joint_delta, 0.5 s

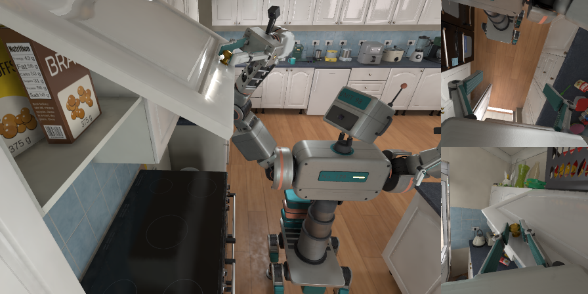R joints 4 145 57 68 -134 93 -15, 422 -505 1825, 84 -54 6, -51 -74 43, 28. L joints 149 39 -93 99 -99 151 -172, 328 219 1374, 0 0 -100, 0 100 0, 144. Torso joints 303. Camera 1022 -493 1954, -84 -5 -54, -5 100 -1

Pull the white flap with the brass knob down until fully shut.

R562354446714416461497472 L501497502500501500503500
